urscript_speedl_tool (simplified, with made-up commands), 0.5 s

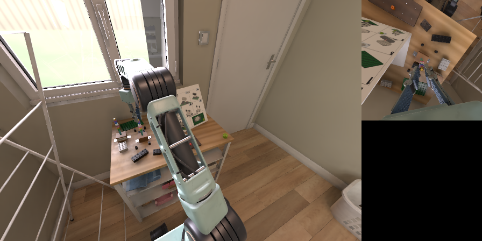R -254 415 575, 0 100 0, -39 0 -92, 18. Base. Camera 596, 0 60 80, 100 0 0

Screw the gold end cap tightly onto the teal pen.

speedl(in_tool([0.000, 0.000, -0.001, 0.00, 0.00, -0.60]), a=5)
rq_move(217)
set_base([0.000, 0.000, 0.000])
